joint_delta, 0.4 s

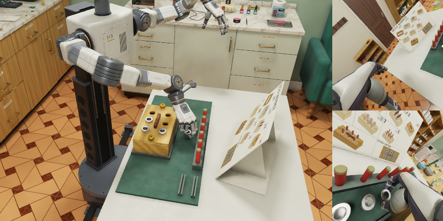R joints 98 16 -119 95 56 -70 110, 593 -48 911, 0 0 -100, 95 -30 0, 30, tips 15 24 124, 24 69 125, 6 69 125, -10 40 66, -22 39 60. L joints -2 82 43 122 87 -96 26, 403 425 1193, 0 0 -100, -100 0 0, 96, tips 15 12 123, 21 -106 124, 4 -106 125, -13 -107 122, -28 -104 102. Torso joints 718. Base. Camera 1189 -981 1810, -50 64 -58, 78 62 2

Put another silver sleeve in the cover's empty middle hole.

R514506510509513491490483t501515496i499493498m500494497r500500497l501500497 L500499501501500499500500 B500500500
